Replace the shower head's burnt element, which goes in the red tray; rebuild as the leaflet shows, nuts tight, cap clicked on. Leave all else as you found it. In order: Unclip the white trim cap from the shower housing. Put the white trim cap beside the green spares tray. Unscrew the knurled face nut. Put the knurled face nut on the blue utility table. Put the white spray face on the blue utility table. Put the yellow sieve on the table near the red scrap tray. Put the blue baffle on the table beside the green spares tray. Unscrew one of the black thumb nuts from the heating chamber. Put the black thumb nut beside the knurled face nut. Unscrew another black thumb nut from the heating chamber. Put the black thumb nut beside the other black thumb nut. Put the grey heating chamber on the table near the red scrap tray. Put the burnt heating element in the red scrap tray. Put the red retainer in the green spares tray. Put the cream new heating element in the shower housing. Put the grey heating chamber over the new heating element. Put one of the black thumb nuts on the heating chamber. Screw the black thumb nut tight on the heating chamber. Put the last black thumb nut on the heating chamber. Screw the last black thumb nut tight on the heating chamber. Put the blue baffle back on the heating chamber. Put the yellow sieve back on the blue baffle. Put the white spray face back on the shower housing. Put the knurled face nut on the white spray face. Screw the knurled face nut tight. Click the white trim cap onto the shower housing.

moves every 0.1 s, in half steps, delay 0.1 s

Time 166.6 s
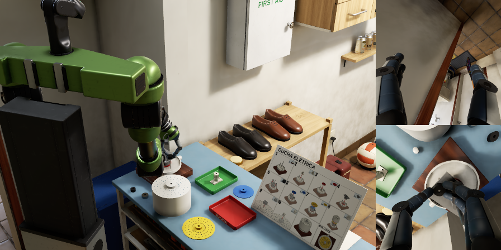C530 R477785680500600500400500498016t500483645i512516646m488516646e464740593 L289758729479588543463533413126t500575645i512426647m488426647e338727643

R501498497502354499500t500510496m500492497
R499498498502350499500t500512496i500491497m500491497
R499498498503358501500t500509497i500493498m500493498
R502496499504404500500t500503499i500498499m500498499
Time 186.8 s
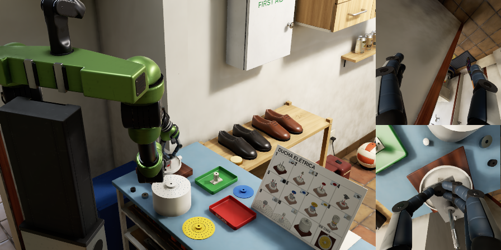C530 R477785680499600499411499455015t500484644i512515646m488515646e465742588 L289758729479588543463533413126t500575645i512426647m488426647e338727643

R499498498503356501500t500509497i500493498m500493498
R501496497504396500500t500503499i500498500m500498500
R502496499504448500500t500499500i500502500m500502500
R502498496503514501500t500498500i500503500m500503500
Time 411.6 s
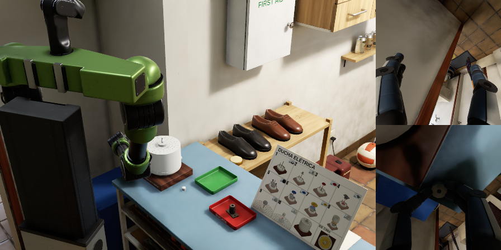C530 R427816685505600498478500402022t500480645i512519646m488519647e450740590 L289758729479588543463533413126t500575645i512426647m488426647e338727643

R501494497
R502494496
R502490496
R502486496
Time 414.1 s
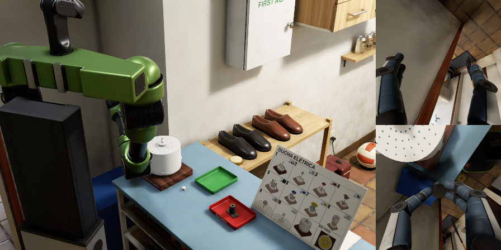C530 R432765686505600499473500404022t500480645i512519646m488519647e451739592 L289758729479588543463533413126t500575645i512426647m488426647e338727643

R634454511500508500500
R639470513
R634488511499506498500
R621504510
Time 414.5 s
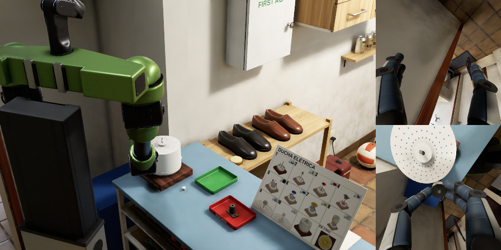C530 R451756688504600498469500405022t500480645i512519646m488519647e457738595 L289758729479588543463533413126t500575645i512426647m488426647e338727643

R590524505
R560538503500502500500
R531534500
hold
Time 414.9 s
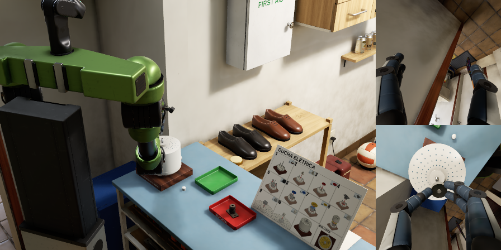C530 R467758690505600497468499405022t500480645i512519646m488519647e463738595 L289758729479588543463533413126t500575645i512426647m488426647e338727643

R505506497
hold
hold
R503506498500500504500
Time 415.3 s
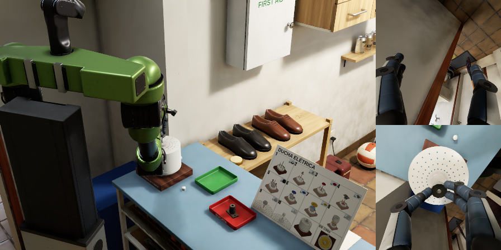C530 R468761690504600497467499405022t500480645i512519646m488519647e464739595 L289758729479588543463533413126t500575645i512426647m488426647e338727643

R503512498500502507500
R503516498
R501514497
R501512497
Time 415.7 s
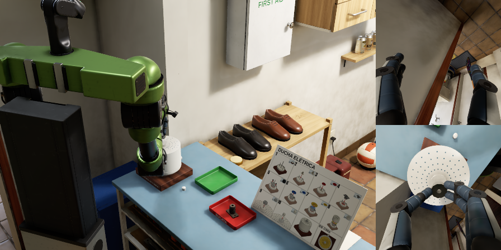C530 R469763690502600497467498406022t500480645i512519646m488519647e465739594 L289758729479588543463533413126t500575645i512426647m488426647e338727643

R501512497
R501510497
R501508497
hold
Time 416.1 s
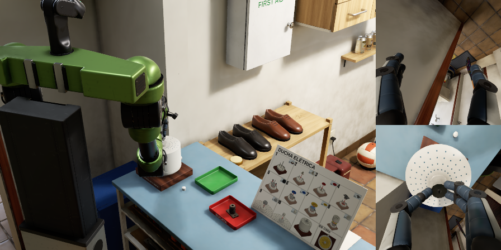C530 R469765690501600497467498406022t500480645i512519646m488519647e465739594 L289758729479588543463533413126t500575645i512426647m488426647e338727643

hold
R502500496
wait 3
R501502497t500511496i500490497m500488496
R501508497t500514495i500488496m500486495
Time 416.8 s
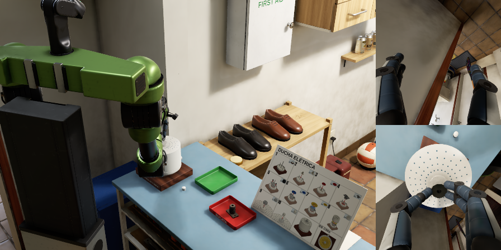C530 R469765690501600497467498406022t500480645i512519646m488519647e465739593 L289758729479588543463533413126t500575645i512426647m488426647e338727643

R501514497i500487496
R501518497
R501516497
R501514497500502500500
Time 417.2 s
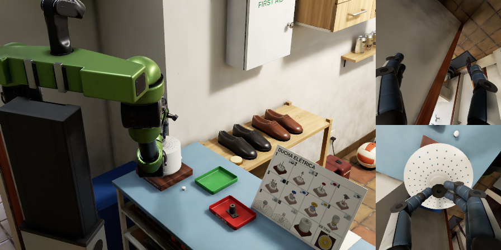C530 R469767690501600497467498406021t500480645i512519646m488518646e465740593 L289758729479588543463533413126t500575645i512426647m488426647e338727643

R501508497504512502500
R501504497508530502500
R502500496508568502500
R502498496506604501500
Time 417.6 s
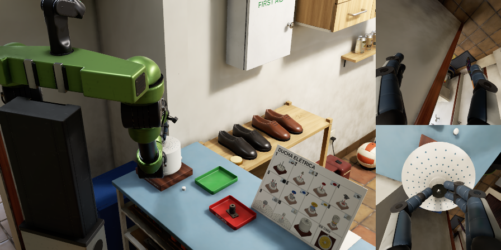C530 R468769690501600498462498408021t500480645i512519646m488518646e464740592 L289758729479588543463533413126t500575645i512426647m488426647e338727643

R503498498503632501500
R503498498500646500500
R501498497502652499500
R502498496501644497500t500511496i500491497m500490496
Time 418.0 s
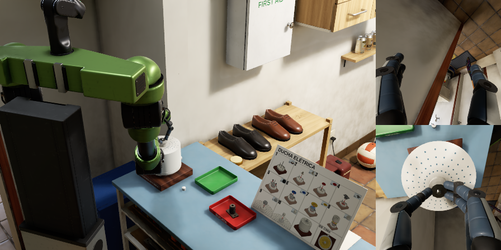C530 R469769690499600500416499446021t500480645i512518646m488518646e462737597 L289758729479588543463533413126t500575645i512426647m488426647e338727643

R502496496501596497500t500504499i500497499m500497499
R503496498499534498500t500499500i500501500m500501500
R502498499499460498500t500498500i500502500m500502500
R502498499500404500500t500497500i500503500m500503500
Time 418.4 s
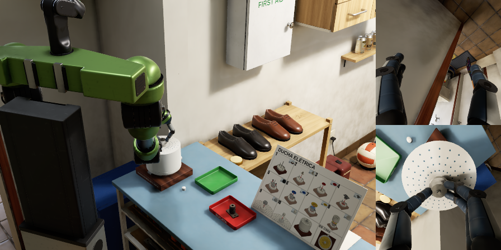C530 R469769689500600501400500503023t500479645i512519646m488519647e460732605 L289758729479588543463533413126t500575645i512426647m488426647e338727643

R502498499500370500500t500496500i500504500m500504500
R502500496500356500500t500495500i500505500m500506500
R501498497502350499500t500496500i500504500m500504500
R502498499503354498500t500504500i500496500m500495500
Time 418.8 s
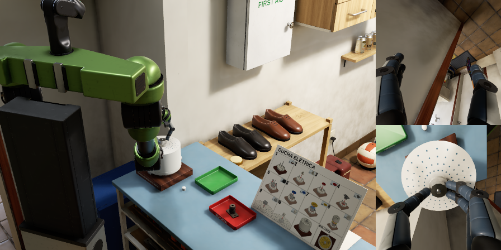C530 R468769690499600499415499448031t500475645i512524646m488523647e462737598 L289758729479588543463533413126t500575645i512426647m488426647e338727643

R502498499504384500500t500504500i500495500m500495500
R503498501504424500500m500495500
R502498499503480501500t500504500i500496500m500497500
R501498497503526501500t500502499i500498499m500497499
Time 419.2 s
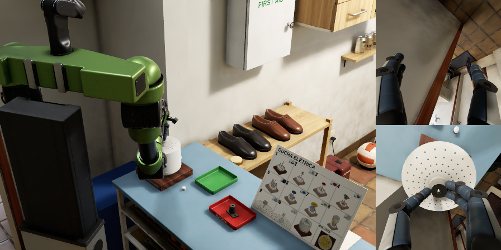C530 R468769690500600500466500406027t500477645i512521647m488521647e465741591 L289758729479588543463533413126t500575645i512426647m488426647e338727643

R502498496501576502500t500508498i500493498m500493498
R502498496501612502500t500513495i500489496m500488496
R502498496500638500500t500515495m500487496
R502498499500648500500t500515495i500490497m500487496
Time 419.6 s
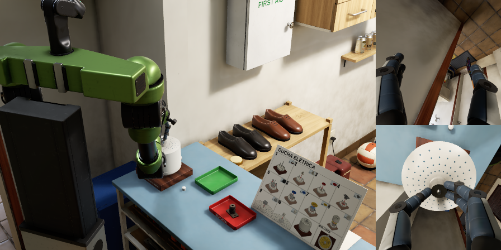C530 R469769690499600500442500418023t500479645i512518646m488520646e464740593 L289758729479588543463533413126t500575645i512426647m488426647e338727643

R501496497501652497500
R501496497501646497500
R501496497501608497500
R502496499499564498500
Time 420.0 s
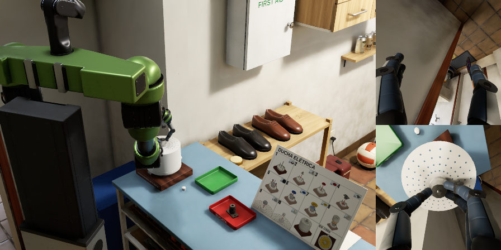C530 R469769689499600501401499483022t500480644i512518646m488519646e460734602 L289758729479588543463533413126t500575645i512426647m488426647e338727643

R502496499499528498500
hold
hold
hold
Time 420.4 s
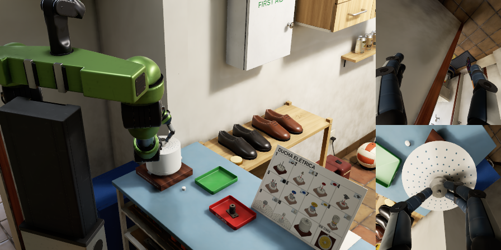C530 R469769689500600500401500511022t500480644i512518646m488519647e460731606 L289758729479588543463533413126t500575645i512426647m488426647e338727643

R502494499
R502492499
R502490499
R502488499
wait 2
R502494499m500486495
R502498499503498501500t500510496i500492497m500489496
R502498499502488499500t500503499i500497499m500496499
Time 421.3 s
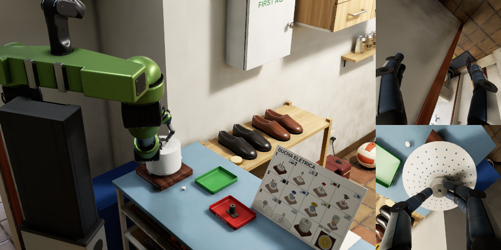C530 R469769689500600500401500511022t500480645i512519646m488520647e460730606 L289758729479588543463533413126t500575645i512426647m488426647e338727643

R502498499500472500500t500499500i500501500m500501500
R500498500500434500500t500498500i500502500m500502500
R500500500500396500500t500497500i500503500m500504500
R502500499500368500500t500497500i500504500m500505500
